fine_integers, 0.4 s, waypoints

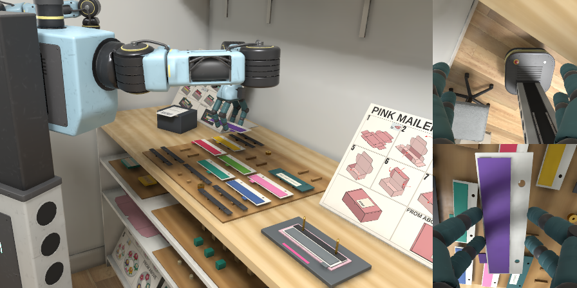R 454 -293 135, -1 1 -100, 94 -34 -1, 45, tips 19 -31 131, 19 30 131, -19 30 131, -19 -31 131. L 416 223 237, 0 0 -100, 0 -100 0, 112, tips 19 66 131, 19 -66 131, -19 -66 131, -19 66 131. Base. Camera -656 -808 538, 83 42 -36, 46 -89 4
45355,-29286,13539,-25634,-17952,-29,4481,1860,-3052,13080,1857,3050,13056,-1857,3044,13091,-1857,-3067,13088,41572,22270,23721,31407,10,-36,11170,1857,6610,13104,1857,-6607,13105,-1857,-6607,13105,-1857,6614,13101,0,0,0

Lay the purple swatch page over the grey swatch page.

46750,-44072,13466,-24013,-20165,1,3016,1860,-2882,13032,1857,2662,12997,-1857,2654,12990,-1857,-2656,13026,41562,22215,23706,31414,9,-18,11170,1857,6610,13104,1857,-6607,13105,-1857,-6607,13105,-1857,6614,13101,0,18,2
